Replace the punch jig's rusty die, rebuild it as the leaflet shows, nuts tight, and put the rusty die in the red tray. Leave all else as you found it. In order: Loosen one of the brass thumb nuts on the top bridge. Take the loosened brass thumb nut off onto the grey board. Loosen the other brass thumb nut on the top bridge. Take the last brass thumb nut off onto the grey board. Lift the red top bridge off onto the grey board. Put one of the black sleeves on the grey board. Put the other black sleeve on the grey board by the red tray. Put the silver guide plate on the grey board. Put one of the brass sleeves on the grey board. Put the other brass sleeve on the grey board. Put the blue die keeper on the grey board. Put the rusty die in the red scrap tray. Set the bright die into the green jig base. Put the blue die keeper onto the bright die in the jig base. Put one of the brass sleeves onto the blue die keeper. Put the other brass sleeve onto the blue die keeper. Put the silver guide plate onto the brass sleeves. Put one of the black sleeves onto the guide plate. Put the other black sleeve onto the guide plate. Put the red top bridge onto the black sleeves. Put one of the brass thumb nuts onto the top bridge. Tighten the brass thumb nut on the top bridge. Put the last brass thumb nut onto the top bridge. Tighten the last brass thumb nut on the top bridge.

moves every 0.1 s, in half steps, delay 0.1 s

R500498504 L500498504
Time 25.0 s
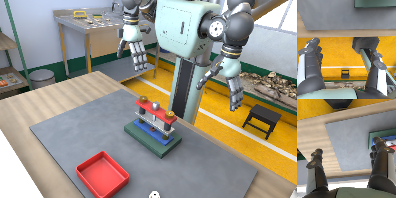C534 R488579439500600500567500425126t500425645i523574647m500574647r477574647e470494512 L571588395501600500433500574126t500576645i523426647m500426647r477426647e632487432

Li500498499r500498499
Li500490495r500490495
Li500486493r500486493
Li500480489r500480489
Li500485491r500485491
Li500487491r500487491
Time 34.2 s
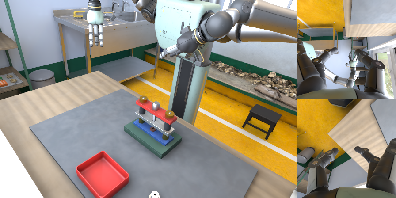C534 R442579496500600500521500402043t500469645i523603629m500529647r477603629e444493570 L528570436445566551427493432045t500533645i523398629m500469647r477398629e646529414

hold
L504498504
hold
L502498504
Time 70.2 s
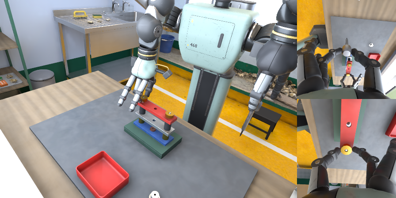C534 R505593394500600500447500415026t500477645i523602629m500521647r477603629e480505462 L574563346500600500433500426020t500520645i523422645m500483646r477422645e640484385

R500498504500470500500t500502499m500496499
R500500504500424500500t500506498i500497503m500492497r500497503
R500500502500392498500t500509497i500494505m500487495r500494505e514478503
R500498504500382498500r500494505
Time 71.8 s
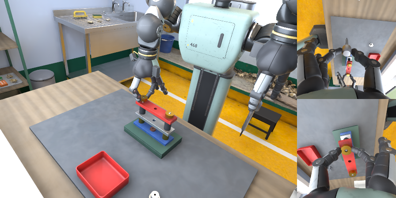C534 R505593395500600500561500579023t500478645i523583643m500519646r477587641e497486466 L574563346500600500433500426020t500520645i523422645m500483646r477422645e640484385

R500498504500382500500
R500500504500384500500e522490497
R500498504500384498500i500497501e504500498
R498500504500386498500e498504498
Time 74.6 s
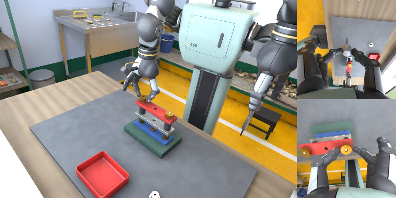C534 R505593395500600500456500590032t500474645i523589639m500524647r477592638e484497464 L574563346500600500433500426020t500520645i523422645m500483646r477422645e640484385

R500498504500616500500i500512491r500505496e490518493
R500500504500614500500r500505496
R502498504500614502500i500504496
R500500504500614500500e496514492
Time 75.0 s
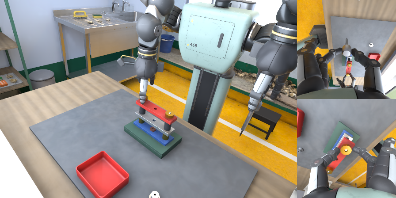C534 R505593395500600500529500596032t500474645i523596634m500524647r477596635e481502463 L574563346500600500433500426020t500520645i523422645m500483646r477422645e640484385

R500498502500614500500r500504497e502502496
R500498502500616500500r500504497e504500496
R502498502500614500500r500504497e504502496
R500500502500612500500r500504497e502502496
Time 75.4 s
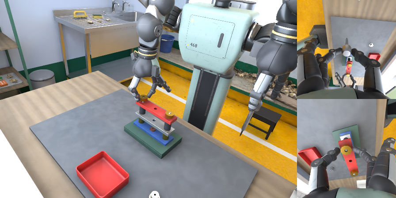C534 R506593395500600500595500531032t500474645i523596635m500523647r477600632e481502463 L574563346500600500433500426020t500520645i523422645m500483646r477422645e640485385

R500498502500614500500e502502496
R500498502500614502500e500506496
R500500502500612502500e504500496
R500500502500612500500r500502498e502500498
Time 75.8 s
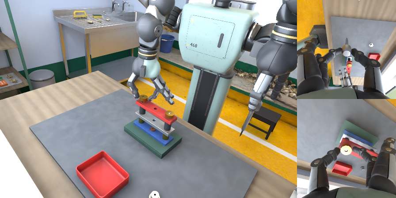C534 R506593394500600500591500459032t500474645i523596635m500523647r477601631e481502463 L574563346500600500433500426020t500520645i523422645m500483646r477422645e640484385

R500498504498614500500e500500500
R498498504498616500500e498504498
R498498504500614500500e502500498
R498498502500614500500e502504496
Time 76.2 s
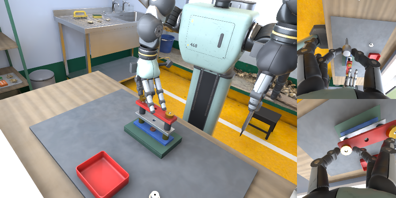C534 R505593394500600500529500404032t500474645i523596635m500523647r477601631e481502463 L574563346500600500433500426020t500520645i523422645m500483646r477422645e640484385

R500498502500606500500
R500498504500566500500
R498500504500524500500
hold
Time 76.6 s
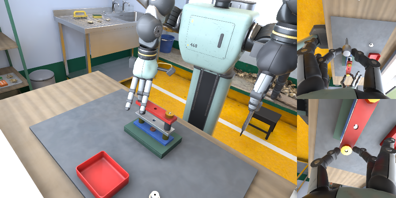C534 R505593394500600500468500405032t500474645i523596635m500523647r477601631e480504463 L574563346500600500433500426020t500520645i523422645m500483646r477422645e640485385

hold
R500498504500498500500t500501500i500507494m500498500r500502498
R500498504500496500500t500505500m500494500
R500498502498494500500
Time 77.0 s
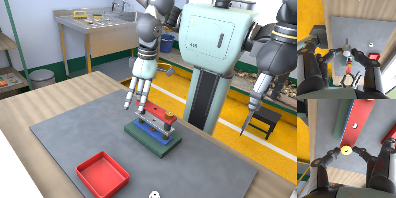C534 R505593394500600500469500405027t500476645i523600632m500521647r477600631e480504463 L574563346500600500433500426020t500520645i523422645m500483646r477422645e640484385

R500498502498488500500t500505500m500494500
R500498504500450500500t500501500m500498499e512486499
R502498504500408500500t500504498i500501499m500493497r500501499
R502498504500392500500t500507497i500498502m500488495r500498502e518476501
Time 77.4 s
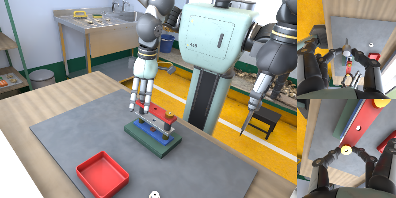C534 R505593394500600500506500400025t500477645i523601631m500520647r477600631e482501463 L574563346500600500433500426020t500520645i523422645m500483646r477422645e640484385

R500500504500388500500t500508497i500494505m500486495r500495504
R500498504500384500500i500492506r500493505e522476501
R500498504500386500500t500508498i500492506r500493505
R500498504500386500500i500494504r500493505e524476503
